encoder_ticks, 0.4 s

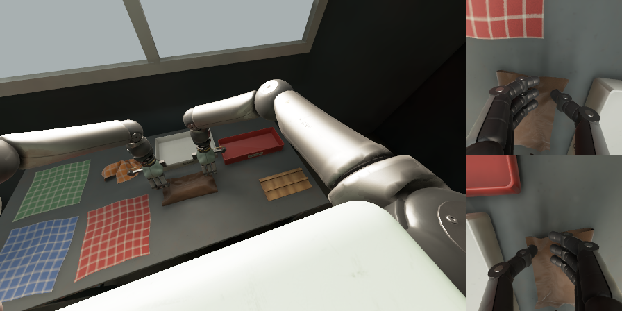R joints 86 4 -118 66 -65 14 -25, 547 -33 868, -12 0 -99, -99 0 12, 19, tips 0 -20 145, 23 16 146, 0 17 146, -23 17 146. L joints 90 25 -123 79 -62 12 -35, 548 193 869, -13 -1 -99, 99 0 -13, 19, tips 0 20 146, 23 -17 146, 0 -17 147, -23 -17 147. Torso joints 828. Base. Head -18 54. Camera 127 -22 1544, 56 -18 -81, -31 -95 0
3029,2090,701,2804,1307,2203,1762,19,0,-20,145,23,16,146,0,17,146,-23,17,146,3071,2328,653,2945,1348,2183,1655,19,0,20,146,23,-17,146,0,-17,147,-23,-17,147,828,0,0,2048,1842,2661

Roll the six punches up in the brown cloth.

3053,2149,737,3000,1309,2072,1883,19,0,-19,145,23,17,147,0,17,146,-23,17,146,3098,2400,671,3126,1360,2055,1744,18,0,19,145,23,-17,146,0,-17,147,-23,-17,147,828,0,0,2048,1842,2661
